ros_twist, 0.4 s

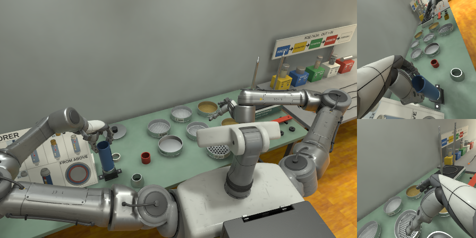R 617 -180 942, 55 53 -64, 70 -72 0, 104, tips 9 -10 133, 25 112 135, 7 113 135, -11 113 131. L 505 361 949, 0 0 -100, -68 73 0, 48, tips 13 -19 134, 26 -82 135, 7 -82 136, -11 -43 71. Base. Camera -304 260 1711, 75 -20 -63, -26 -97 1

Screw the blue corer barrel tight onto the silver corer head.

right_twist: {linear: {x: 0.000, y: 0.000, z: 0.000}, angular: {x: 0.00, y: 0.00, z: 0.00}}
right_gripper: {position: 0.104}
right_thumb: {thumb_x: 0.000, thumb_y: 0.000, thumb_z: 0.000}
right_index: {index_x: 0.000, index_y: 0.000, index_z: 0.000}
right_middle: {middle_x: 0.000, middle_y: 0.000, middle_z: 0.000}
right_ring: {ring_x: 0.000, ring_y: 0.000, ring_z: 0.000}
left_twist: {linear: {x: 0.000, y: 0.001, z: -0.001}, angular: {x: 0.02, y: 0.02, z: -1.83}}
left_gripper: {position: 0.030}
left_thumb: {thumb_x: 0.001, thumb_y: -0.036, thumb_z: -0.009}
left_index: {index_x: -0.002, index_y: 0.011, index_z: -0.004}
left_middle: {middle_x: -0.003, middle_y: 0.012, middle_z: -0.008}
left_ring: {ring_x: 0.000, ring_y: 0.000, ring_z: -0.006}
cmd_vel: {linear: {x: 0.000, y: 0.000}, angular: {z: 0.000}}
